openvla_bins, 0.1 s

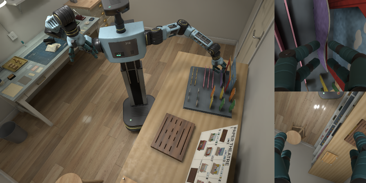R -285 -193 865, 13 60 79, 99 -13 -7, 112, tips 19 -66 131, 19 66 131, -19 66 131, -19 -66 131. L 683 -176 1330, 50 64 59, 78 -3 -63, 13, tips 19 21 131, 19 -8 131, -19 -8 131, -19 21 131. Base. Camera 1162, -13 -60 -79

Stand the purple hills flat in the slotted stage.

128 128 128 128 128 128 255 128 128 128 128 128 128 128 128 128 128 128 128 133 128 130 127 127 126 30 128 128 128 128 128 128 128 128 128 128 128 128 128 128 128
